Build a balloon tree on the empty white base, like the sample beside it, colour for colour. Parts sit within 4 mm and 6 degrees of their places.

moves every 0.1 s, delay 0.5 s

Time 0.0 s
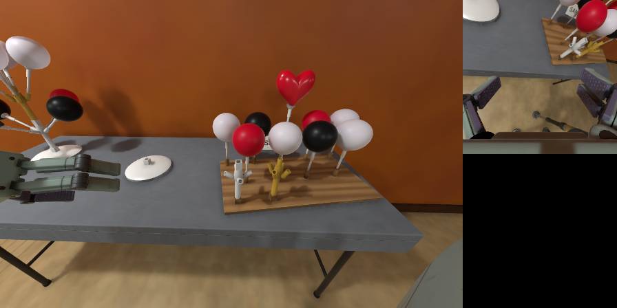C532 R442548299540567562589456490120e422564191

hold
R500498500
R500494500e500494500
R500489500e500488500
R500483500e500482500
R500479500e500479500
R500473500e500475501
R500474500e500475501
R500476500e500477501
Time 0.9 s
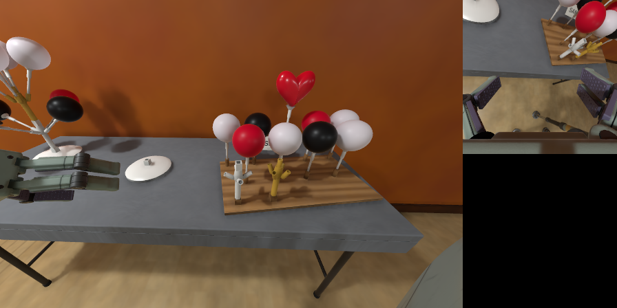C532 R442547299540567562589456490120e422564192

R500480500e500480500
R500480500e500480500
R500481500e500481500
R500481500e500482500
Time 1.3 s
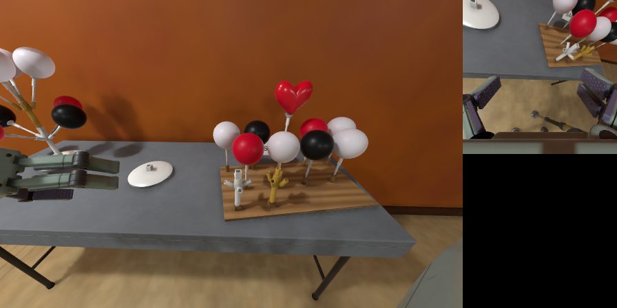C532 R442546299540567563589456490120e422563192

R500481500e500482500
R500482500e500482500
R500484500e500483499
R500482500e500482499
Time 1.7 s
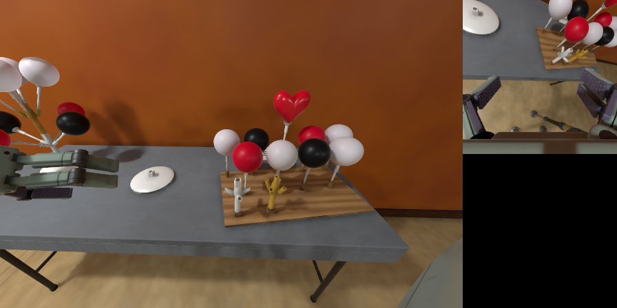C532 R442546299540567562589456490120e422563192

R500480500e500480500
R500480500e500480500
R500480500e500480500
R500480500e500480500
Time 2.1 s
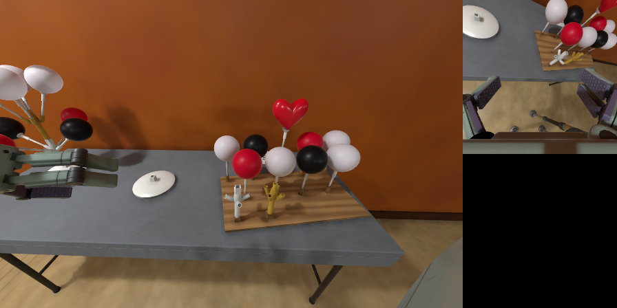C532 R442546299540567562589456490120e422563192

R500480500e500480500
R500481500e500481500
R500483500e500482500
R500487500e500485498
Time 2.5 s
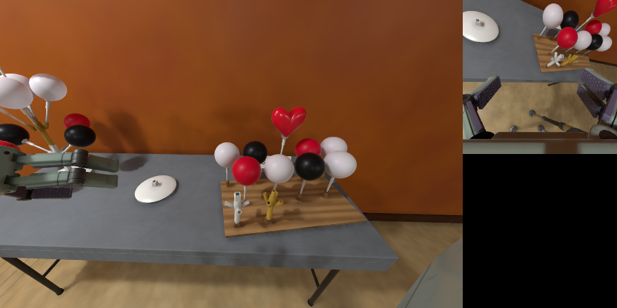C532 R442546299540567562589456490120e422563192

R500493500e500491498
R500497500
hold
hold
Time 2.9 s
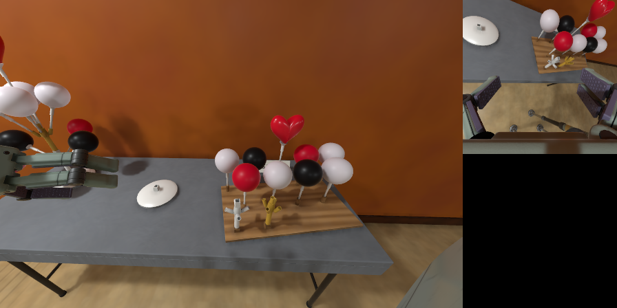C532 R442546299540567562589456490120e422563192

hold
hold
B501502499
B506507494
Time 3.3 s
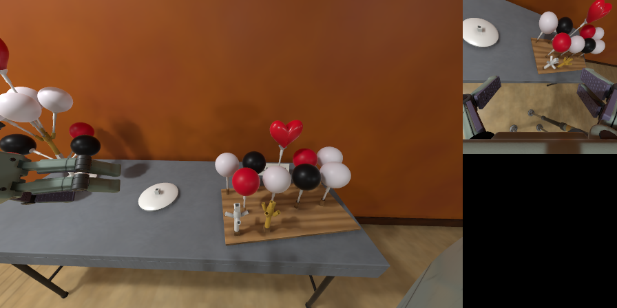C532 R442548299540567562589456490120e422564191

B513516487
B520525481
B525531476
B528535472
B529537470
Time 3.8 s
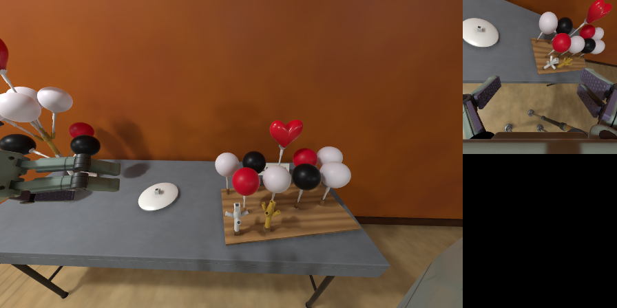C532 R442547299540567563589456490120e421564192

B528535472
B525531476
B521526479
B515519485
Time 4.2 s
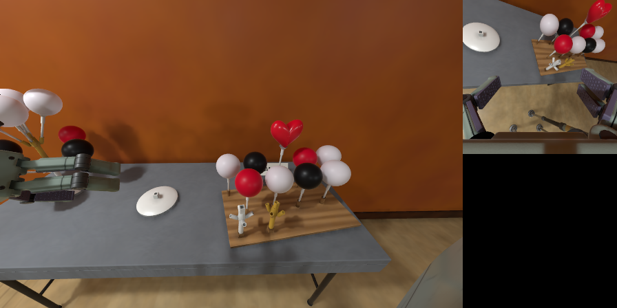C532 R442547299540567563589456490120e422564192

B508510492
hold
hold
hold
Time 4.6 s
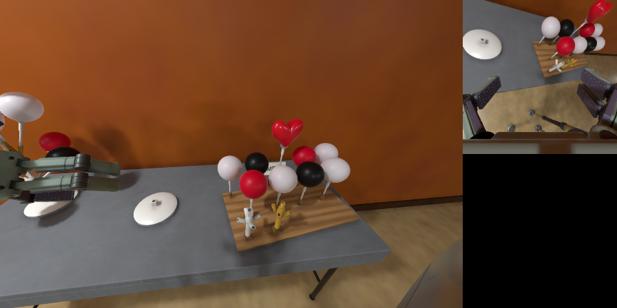C532 R442548299540567562589456490120e422564191

hold
hold
hold
Re498503502
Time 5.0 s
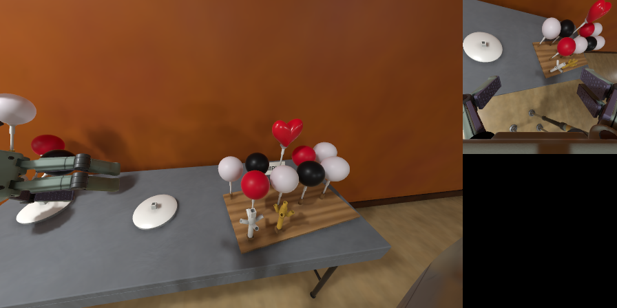C532 R442547299540567562589456490120e422564192

Re489514512
Re481524523
Re479529528
Re480529531
Re482526534
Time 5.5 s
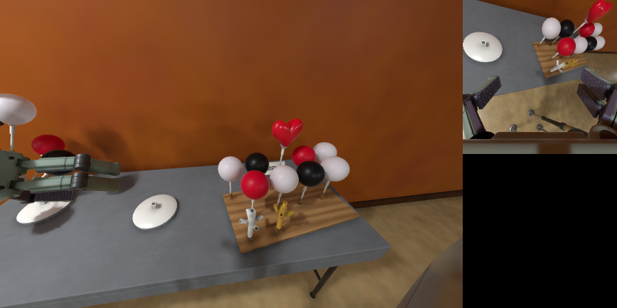C532 R442547299540567563589456490120e421564192

Re484524536
R500500500500500500460
R505503502500500500460
R513506505499500501460
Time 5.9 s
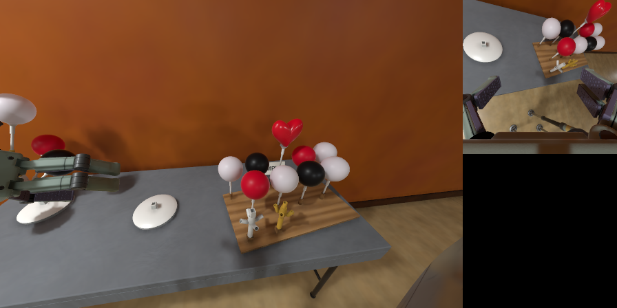C532 R442548299540567563589456490120e413575203

R522512510498500501460e494507518
R530516514497499501460e493505520
R537520517496499502460
R542522518494499503460
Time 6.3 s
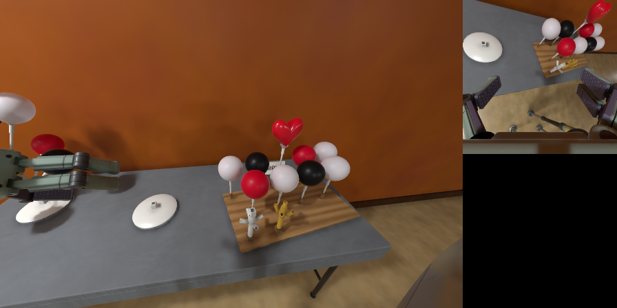C532 R442547299540567563589456490115e409581212

R543523518492499504463
R540523518491498504500
R536520516492498504500
R530517513493498504500
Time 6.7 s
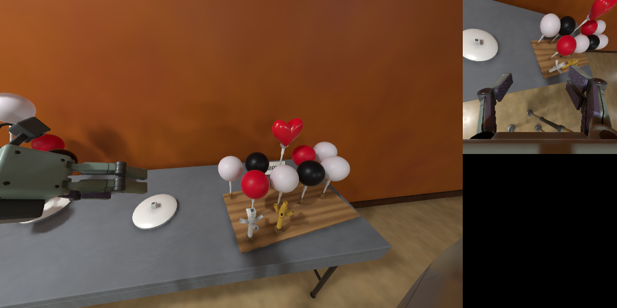C532 R454554305538570560590458493081e407582218

R529516512493499505500
R531517514492499506500
R534519515492499507500e508463540
R533520514493498509500e511464543
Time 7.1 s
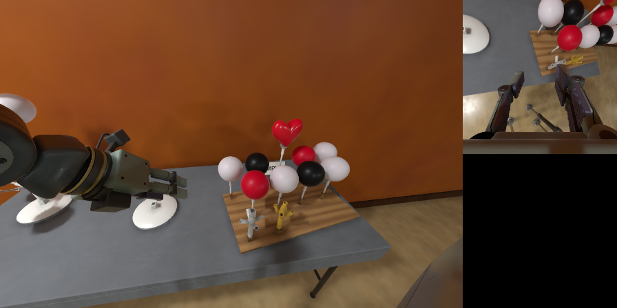C532 R471563313532579552593463500044e406570225

R534521514495497510500e514464544
R534521514498496510500e516473552
R535522514500495509500e518486564
R537523514501494509500e522492571
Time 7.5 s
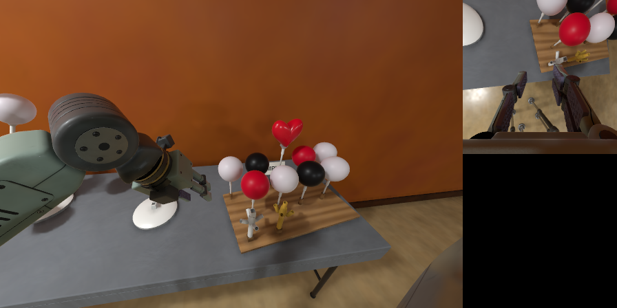C532 R484571319523587543596472506044e409555237

R536523515502493508500e529497572
R537524515501492507500e535502573
R534522513500493505500e536506564
R529520511500494504500e534506550
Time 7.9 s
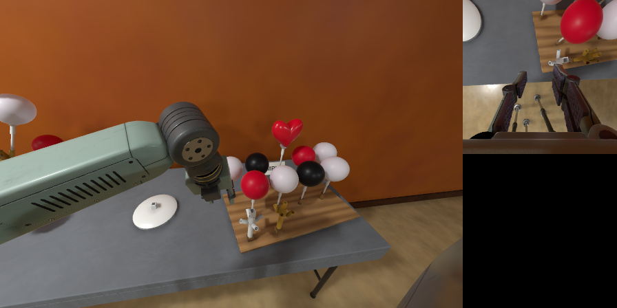C532 R499580325508592539598486513044e415543261

R521516509500495503500e526510537
R514512507500497502500e518510525
R507507505500498501500
hold
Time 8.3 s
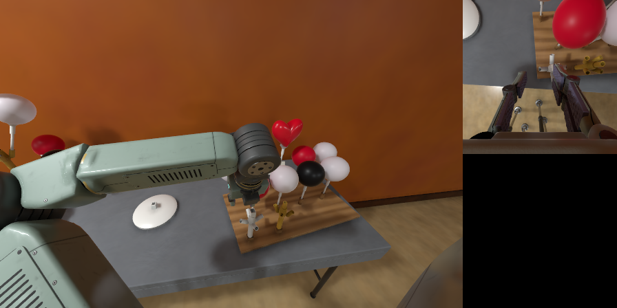C532 R514590331494592539597497523044e429543290

hold
R500505502500501499500
R501512504
R501518506
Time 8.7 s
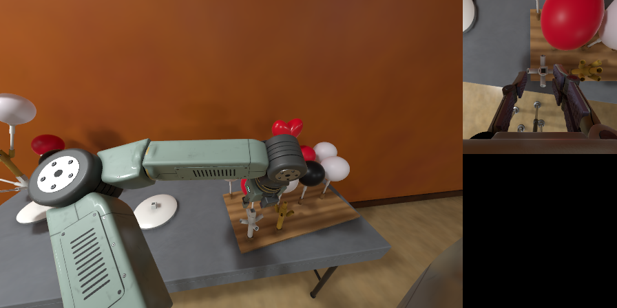C532 R520596334488592539596500529044e438546302

R501520507500501499490
R500521508
R498519508500500500500
R498515507
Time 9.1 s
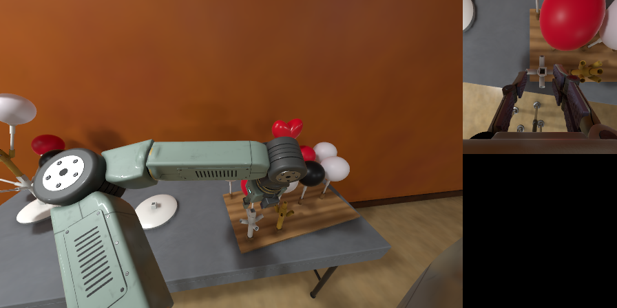C532 R521598335489592539596500528044e438547302

R499511505
R499506503
R500502501
R500500500
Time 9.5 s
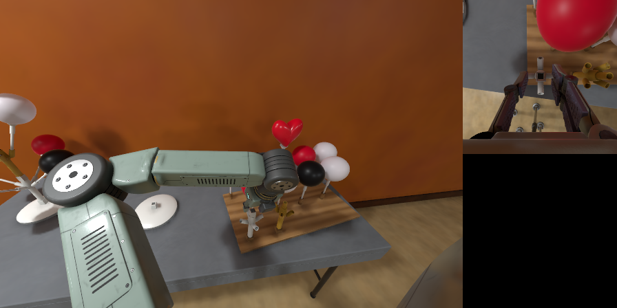C532 R520607338490592539596499528034e437550304

R500500500500500500466
R500500500
hold
hold
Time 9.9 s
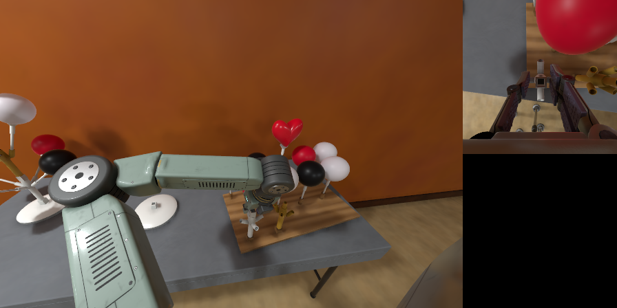C532 R520610340489592538596500528034e437552304

hold
hold
hold
hold
hold
